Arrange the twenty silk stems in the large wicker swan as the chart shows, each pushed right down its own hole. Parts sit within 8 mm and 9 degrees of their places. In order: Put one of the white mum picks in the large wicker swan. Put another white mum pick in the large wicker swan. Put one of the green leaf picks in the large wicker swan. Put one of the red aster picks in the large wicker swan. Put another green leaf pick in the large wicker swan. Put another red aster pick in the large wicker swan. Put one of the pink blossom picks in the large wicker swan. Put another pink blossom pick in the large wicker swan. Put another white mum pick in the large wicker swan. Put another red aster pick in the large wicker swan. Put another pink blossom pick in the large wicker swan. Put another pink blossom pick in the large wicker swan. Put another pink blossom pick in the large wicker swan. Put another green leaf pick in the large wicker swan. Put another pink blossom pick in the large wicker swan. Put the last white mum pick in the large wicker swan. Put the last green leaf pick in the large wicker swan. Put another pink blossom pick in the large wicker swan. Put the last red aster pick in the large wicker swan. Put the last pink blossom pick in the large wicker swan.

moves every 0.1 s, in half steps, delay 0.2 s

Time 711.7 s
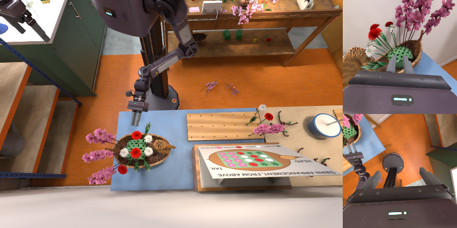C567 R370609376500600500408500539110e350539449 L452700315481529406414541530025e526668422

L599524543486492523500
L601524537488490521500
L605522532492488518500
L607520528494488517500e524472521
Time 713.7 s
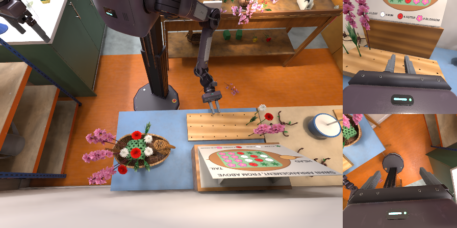C567 R370609375499600500408499539110e350539449 L570721340524517405403500476024e550643443

L611502522511484506500e522482486
L610502523511484506500e519482488
L610500525513482506500e522482486
L609498527513482506500
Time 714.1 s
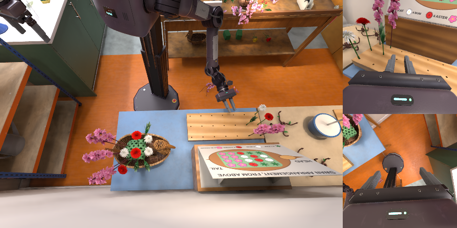C567 R370609375499600500408499539110e350539449 L595722344536525410407497463024e553640441

L603498527515484505500
L594498528515486505500
L574498524513488505500
L551498518509492503500
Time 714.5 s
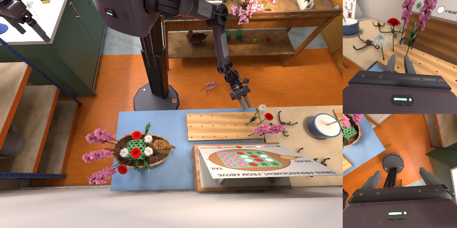C567 R370609375499600500408499539110e350539449 L619722349545535418413497451024e557636438

L524498510
L507496505502498501500
hold
L497498501
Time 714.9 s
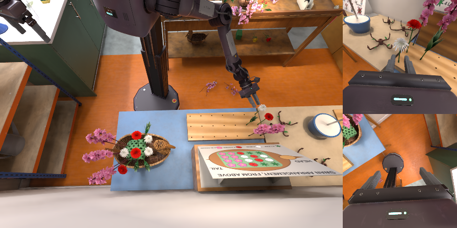C567 R370609375499600500408499539110e350539449 L631723353549542423416498446024e560634436

hold
hold
L497498503
L496498505
L496498505
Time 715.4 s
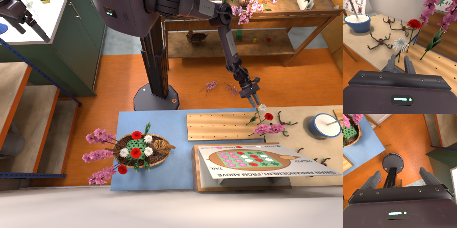C567 R370609375499600500408499539110e350539449 L631722352549542424416498445024e560634436

hold
hold
L512510483498500499500
L526520462
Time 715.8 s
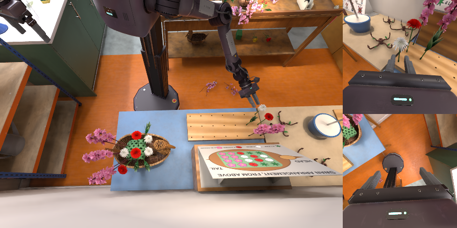C567 R370609375499600500408499539110e350539449 L631723353549542424416498445024e560634436

L528522457
L523520465
L512508483
L501500498
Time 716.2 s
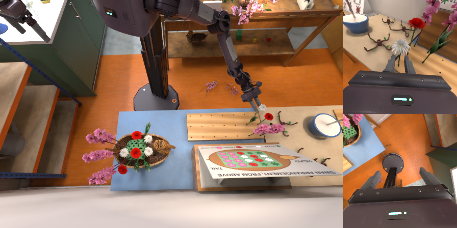C567 R370609375499600500408499539110e350539449 L635726346549541423416498446024e559641427

L498496506
L498496506498498499476
hold
L500498500500500500500
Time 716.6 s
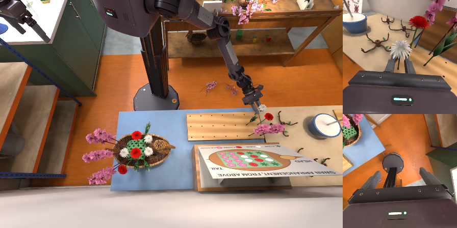C567 R370609375499600500408499539110e350539449 L637728344549542423416498445024e558643424

hold
hold
hold
L499496504
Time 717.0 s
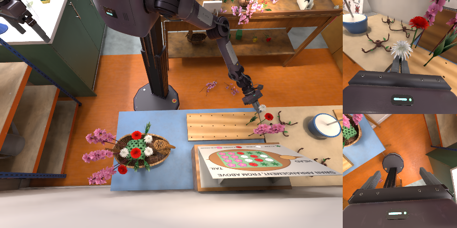C567 R370609375499600500408499539110e350539449 L637728344549541423417498445003e558643424

L499484504
L497466501
L497450501
L497446501e524450523
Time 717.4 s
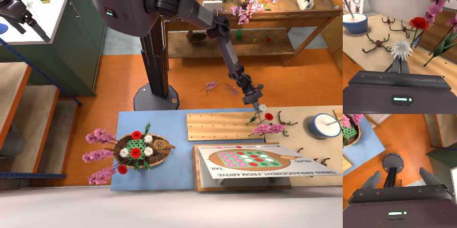C567 R370609375499600500408499539110e350539449 L637727344550541424417498445002e559642425

L497464503
hold
hold
L500498500
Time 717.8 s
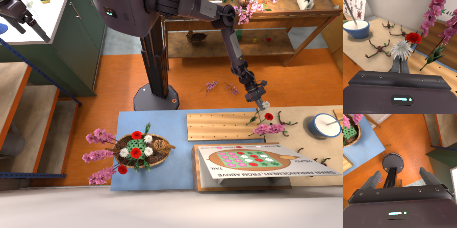C567 R370609375499600500408499539110e350539449 L636717344549541424416498445002e563633430

hold
hold
L501496504
L501494504
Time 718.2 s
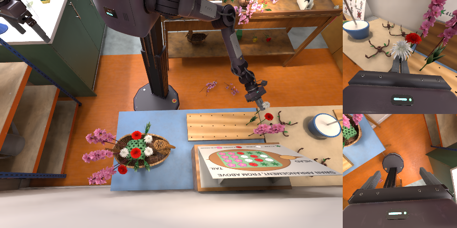C567 R370609375499600500408499539110e350539449 L637717343549541423417498445002e563633430

hold
hold
hold
L468494500494498494500
L436492495487494487500
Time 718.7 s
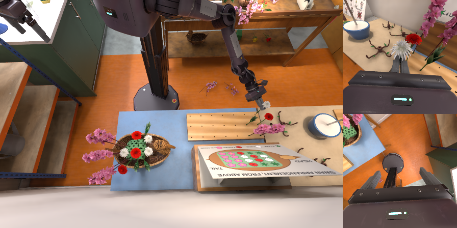C567 R370609375499600500408499539110e350539449 L637717344549541423417498445002e563632430

L413490489486492487500
L398486482487494489500
L393488478490494492500e479520518
L395490474493494495500e482522509
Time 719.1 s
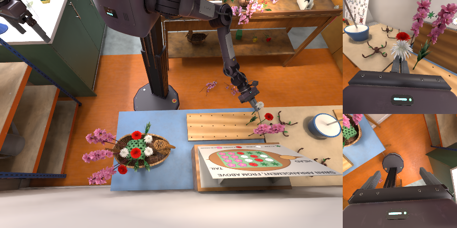C567 R370609375499600500408499539110e350539449 L625716342555533423418500442002e559635435

L393492472e483522507
L393494472e482522504
L392494475501500503500e483522500
L390494477503502503500e484522499
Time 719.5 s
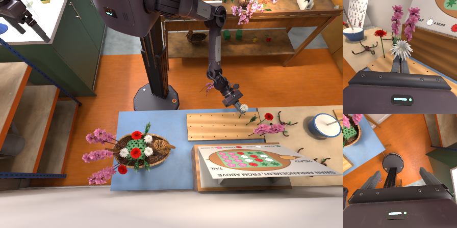C567 R370609375499600500408499539110e350539449 L602714336559527424421500439002e555639439

L389496478503504503500e484522499
L388496480504506506500e482522496
L388496482506508506500e484522497
L389498485506510506500e482522496
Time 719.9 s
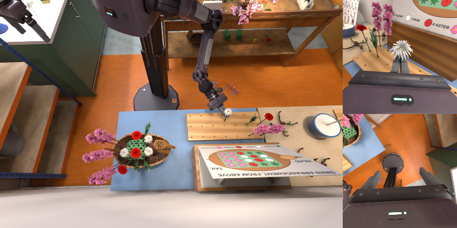C567 R370609375499600500408499539110e350539449 L578713330558529424420500440002e551644439

L386498488506512506500e480524495
L384496492506512506500e479524493
L386498494506514506500
L387496497505516504500
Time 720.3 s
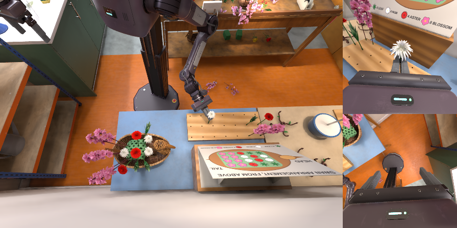C567 R370609375499600500408499539110e350539449 L553713326550536421416499446002e547649438

L386496501505516504500
L386496505504516501500
L386494505502518501500e469526491
L385492507503520499500e470524490
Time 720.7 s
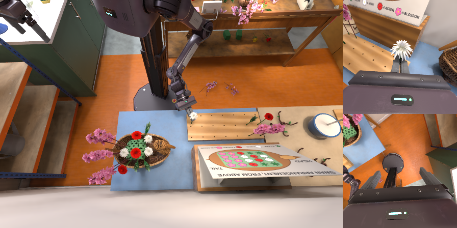C567 R370609375499600500408499539110e350539449 L528712325540542418411498455002e541655437

L385488507503520499500e465526492
L385486507499522496500e461526491
L386484505498522495500e460526488
L387480501496522492500
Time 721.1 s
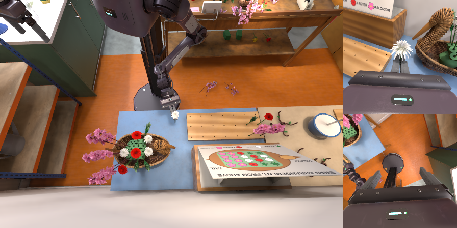C567 R370609375499600500408499539110e350539449 L502711326528543414405499468002e534661436

L389472496494522492500
L391466490493522489500
L395462479491520489500
L402460466489518488500
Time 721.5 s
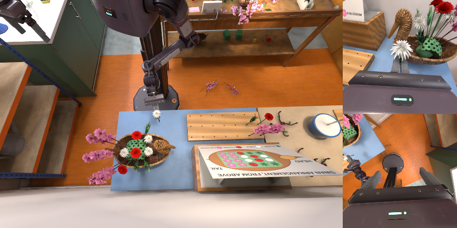C567 R370609375499600500408499539110e350539449 L477706326516540410401504484002e524666433

L411458450489514488500
L422458437491510489500
L434462428493504489500e430516433
L447468427495500490500
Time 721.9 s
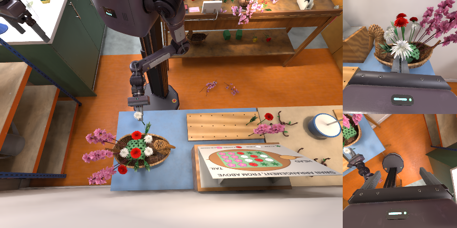C567 R370609376499600500408499539110e350539449 L455698319508532405401513496002e511672425

L464476439498498495500
L479484457499496497500
L493492478
hold
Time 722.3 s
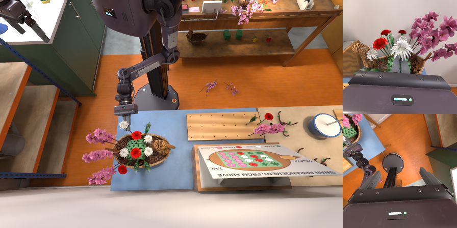C567 R369610375500600500408499539110e350539449 L443691303509527404402520497002e497674413

hold
L503498503
hold
hold
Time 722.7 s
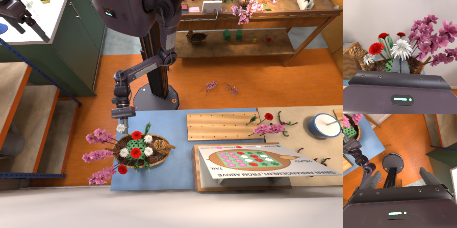C567 R370609376500600500408500539110e350539450 L441690300510527404402521495002e494674410

L503500499
L505502498
hold
hold
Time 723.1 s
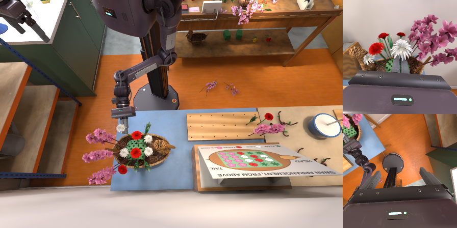C567 R369609375500600500408500539110e350539449 L441690300510527404402521495002e494674410

hold
hold
L505500480
L507500460
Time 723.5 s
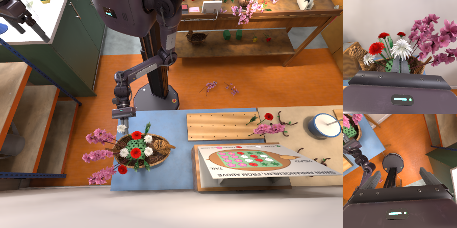C567 R370609376500600500408499539110e350539449 L442690300510527404402521495002e494674410

L508504458500502500500
L507508468
L507512479
L506514489
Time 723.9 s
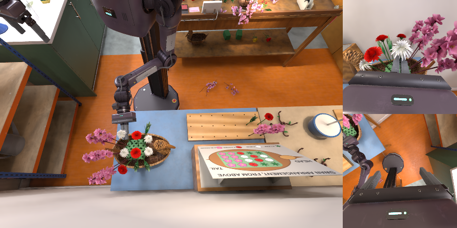C567 R369609375500600500408500539110e350539449 L443691292510527404402521496002e493674406

L508524496
L510532497
L513542494
L512536489
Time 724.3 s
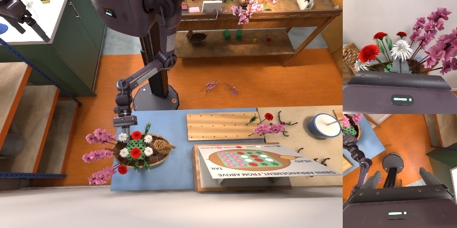C567 R370609376499600500408500539110e350539449 L443695290510527404402521496002e494674405

L508520494
hold
hold
hold
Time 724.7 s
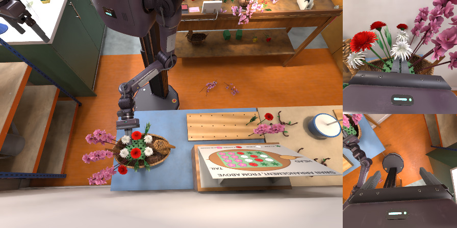C567 R369609375500600500408500539110e350539449 L445702289510527404402521496002e494674404

L504500499498500499514
L503500499498500499513
hold
hold
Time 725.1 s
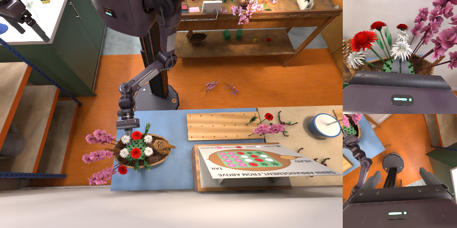C567 R369609376500600500408500539110e350539449 L445702289509527404402521496002e494674404

hold
hold
hold
hold
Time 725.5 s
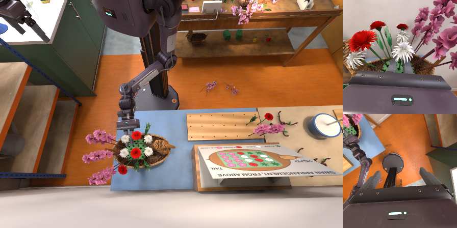C567 R370609375500600500408499539110e350539449 L445702288510526404402521496015e494674404

hold
hold
L500492530
L499484559
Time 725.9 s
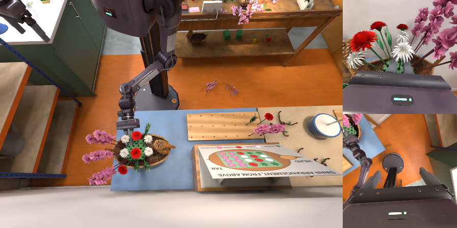C567 R370609376500600500408500539110e350539449 L445702288509526404402521496015e494674404

L502486568502498501500e514502534
L514494564503494503509
L540514562504490506500
L563532564508486507500
